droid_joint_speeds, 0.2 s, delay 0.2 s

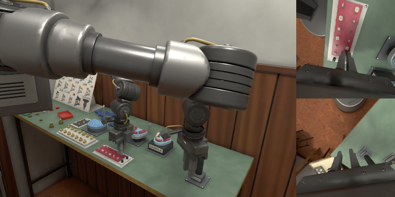R joints 81 36 -103 98 -72 -9 159, 503 -268 138, 0 1 -100, 15 99 1, 23. L joints 68 8 -110 95 -68 -23 113, 398 69 32, 0 0 -100, 89 45 0, 6. Torso joints 918. Base. Camera 115 -726 587, 43 84 -34, 89 -45 2

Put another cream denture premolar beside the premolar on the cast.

[0.02, -0.01, 0.00, 0.00, -0.02, 0.01, 0.01, 0.79, 0.55, 0.23, -0.29, 0.20, 0.30, 0.46, -1.17, 1.00, -0.008, 0.000, 0.000, 0.00]
